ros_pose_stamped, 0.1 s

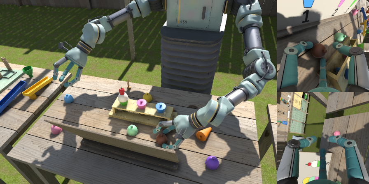R 647 -434 239, 72 -39 -57, -51 27 -82, 40, tips 0 -28 147, 24 14 147, -24 14 146. L 642 4 35, 18 -74 -65, 16 -63 76, 61, tips 0 38 147, 34 -20 147, -33 -19 147. Base. Camera 1128 149 732, -68 -33 -66, -37 93 -8
right_pose: {position: {x: 0.6471, y: -0.4335, z: 0.2394}, orientation: {x: -0.456, y: 0.761, z: -0.396, w: 0.238}}
right_gripper: {position: 0.0397}
right_thumb: {thumb_x: 0.0000, thumb_y: -0.0282, thumb_z: 0.1466}
right_index: {index_x: 0.0237, index_y: 0.0138, index_z: 0.1468}
right_middle: {middle_x: -0.0244, middle_y: 0.0137, middle_z: 0.1463}
left_pose: {position: {x: 0.6418, y: 0.0035, z: 0.0351}, orientation: {x: 0.902, y: 0.110, z: 0.051, w: 0.414}}
left_gripper: {position: 0.0613}
left_thumb: {thumb_x: 0.0000, thumb_y: 0.0383, thumb_z: 0.1469}
left_index: {index_x: 0.0341, index_y: -0.0197, index_z: 0.1471}
left_middle: {middle_x: -0.0331, middle_y: -0.0192, middle_z: 0.1466}
base: {forward: 0.0000, left: 0.0000, turn_left: 0.000}

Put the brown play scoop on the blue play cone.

right_pose: {position: {x: 0.6470, y: -0.4335, z: 0.2395}, orientation: {x: -0.456, y: 0.761, z: -0.396, w: 0.237}}
right_thumb: {thumb_x: 0.0000, thumb_y: -0.0286, thumb_z: 0.1470}
right_index: {index_x: 0.0238, index_y: 0.0137, index_z: 0.1468}
right_middle: {middle_x: -0.0241, middle_y: 0.0137, middle_z: 0.1463}
left_pose: {position: {x: 0.6439, y: -0.0032, z: 0.0251}, orientation: {x: 0.902, y: 0.110, z: 0.052, w: 0.413}}
left_gripper: {position: 0.0616}
left_thumb: {thumb_x: 0.0000, thumb_y: 0.0382, thumb_z: 0.1468}
left_index: {index_x: 0.0338, index_y: -0.0195, index_z: 0.1470}
left_middle: {middle_x: -0.0330, middle_y: -0.0194, middle_z: 0.1467}
base: {forward: 0.0001, left: -0.0001, turn_left: 0.000}
